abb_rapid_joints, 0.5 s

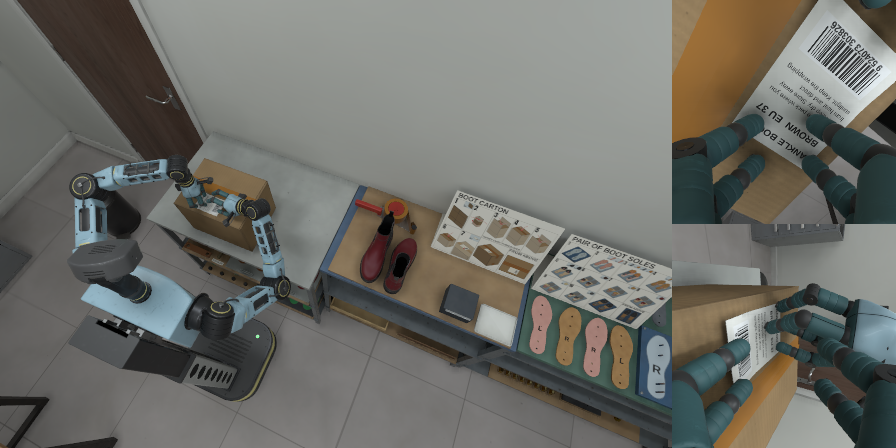R joints 43 17 -23 105 86 -82 -34, 470 24 291, 3 91 -41, 0 41 91, 50, tips 19 -33 131, 19 33 131, -19 33 131, -19 -34 132. L joints 114 35 -100 96 110 -92 94, 471 123 250, 0 0 -100, -83 -56 0, 31, tips 19 24 131, 19 -23 131, -19 -23 131, -19 23 131. Torso joints 720. Base. Camera 1 -668 1482, 42 17 -89, 37 -93 0
T_ROB_R: MoveAbsJ [43.1,17.2,-23.4,105.0,86.1,-82.3,-33.7], vmax, fine, tool0;
T_ROB_R: g_MoveTo 49.8;
T_ROB_R: Set_thumb [18.5,-33.1,131.2];
T_ROB_R: Set_index [18.6,32.9,131.0];
T_ROB_R: Set_middle [-18.6,32.7,131.1];
T_ROB_R: Set_ring [-18.6,-34.4,131.5];
T_ROB_L: MoveAbsJ [113.6,35.1,-99.9,95.9,109.5,-91.8,93.8], vmax, fine, tool0;
T_ROB_L: g_MoveTo 30.8;
T_ROB_L: Set_thumb [18.9,24.2,131.0];
T_ROB_L: Set_index [18.6,-22.8,131.1];
T_ROB_L: Set_middle [-18.6,-23.4,131.2];
T_ROB_L: Set_ring [-18.6,22.7,130.9];
Set_torso [720.1];
Set_base [0.0,0.0,0.0];

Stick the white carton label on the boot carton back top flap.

T_ROB_R: MoveAbsJ [49.0,21.9,-19.5,104.0,91.5,-90.5,-31.5], vmax, fine, tool0;
T_ROB_R: g_MoveTo 50.1;
T_ROB_R: Set_thumb [18.5,-33.3,131.4];
T_ROB_R: Set_index [18.6,33.3,131.1];
T_ROB_R: Set_middle [-18.6,33.2,131.4];
T_ROB_R: Set_ring [-18.6,-33.8,131.4];
T_ROB_L: MoveAbsJ [113.4,35.1,-100.1,96.1,109.3,-91.5,93.8], vmax, fine, tool0;
T_ROB_L: g_MoveTo 30.7;
T_ROB_L: Set_thumb [18.5,23.0,130.9];
T_ROB_L: Set_index [18.6,-23.3,131.1];
T_ROB_L: Set_middle [-18.6,-22.5,131.2];
T_ROB_L: Set_ring [-18.6,26.3,132.5];
